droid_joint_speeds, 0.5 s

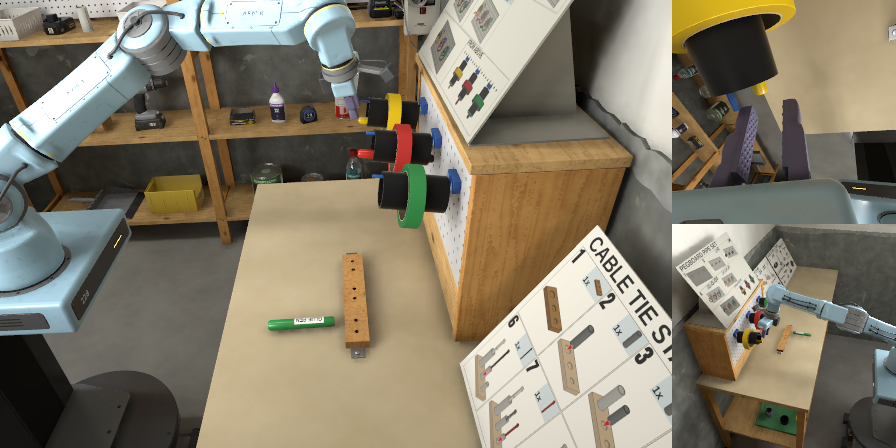R joints -35 57 -67 57 -82 -99 23, 729 164 263, 22 24 -95, -12 -96 -27, 24. Torso joints 497. Camera 705 -761 643, -2 82 -57, 100 -1 -5

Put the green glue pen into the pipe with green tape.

[-0.25, -0.07, -0.30, 0.82, 0.01, 0.30, 0.70, 0.60, -0.002]
